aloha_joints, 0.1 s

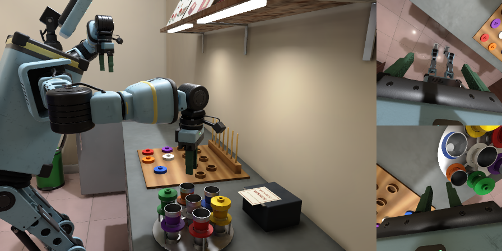R joints 121 101 -96 100 -92 92 -132, 325 -625 125, 0 -1 -100, -77 -64 0, 32. L joints 132 30 -65 113 120 -113 93, 348 115 363, 0 0 -100, 0 -100 0, 110. Torso joints 436. Base. Camera -129 -1251 456, 56 79 -26, 82 -57 1
[2.300, 0.517, -1.139, 1.974, 2.099, -1.969, 1.627, 1.00, 2.110, 1.771, -1.667, 1.737, -1.597, 1.603, -2.297, 0.29, 0.436, 0.000, 0.000, 0.000]

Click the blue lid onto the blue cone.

[2.303, 0.516, -1.137, 1.973, 2.100, -1.970, 1.628, 1.00, 2.103, 1.760, -1.690, 1.896, -1.594, 1.574, -2.234, 0.29, 0.435, 0.000, 0.000, 0.000]
